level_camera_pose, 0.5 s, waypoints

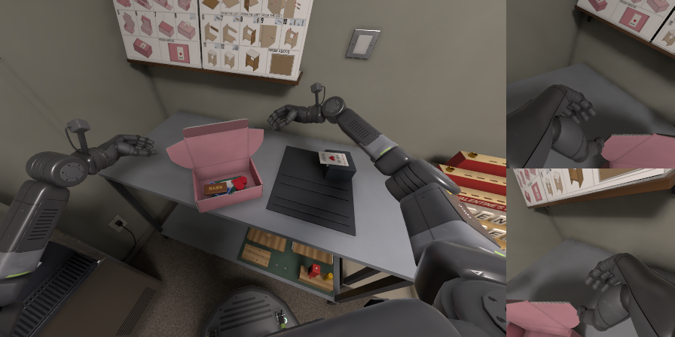R 82 365 584, -82 54 -16, -19 0 98, 35, tips 15 22 124, 21 72 126, 4 72 125, -12 73 122, -28 75 109. L -336 365 433, 69 54 48, 57 0 -82, 36, tips 15 -22 124, 21 -72 126, 4 -72 126, -13 -73 121, -28 -75 109. Base. Head -12 44. Camera 1381, 1 73 68, 100 -1 0
R520591396418554484481500598035t500500500i500500500m500500500r500500500l500500500 L416591358569554548557500418036t500500500i500500500m500500500r500500500l500500500 B500500500 E500500

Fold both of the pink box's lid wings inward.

R511596390417555488485500599022t500506501i500490500m500491500r500491500l500491500 L427596361566555551561500420020t500492501i500510500m500510500r500508500l500509500
